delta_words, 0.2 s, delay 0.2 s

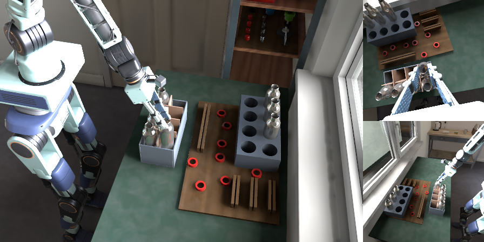R -46 879 790, 42 91 -7, -17 0 -99, 28. Base. Camera 1101, 1 75 66, 100 -1 0

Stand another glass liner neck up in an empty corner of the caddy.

R down 34 tipaway 0 close 8 B500500500
